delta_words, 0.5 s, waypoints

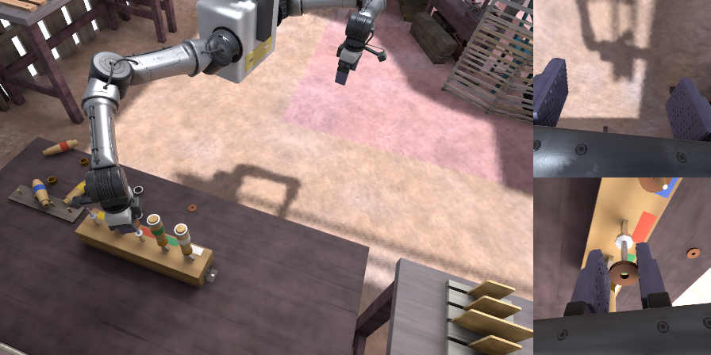R -317 798 451, 0 100 1, -19 -1 98, 27. L 329 706 1039, 0 100 0, -50 0 -87, 94. Base. Camera 983, 5 79 61, 100 -6 0

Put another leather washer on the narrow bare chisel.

R down 10 away 1 tipaway 0 close 27 L right 0 B501500500
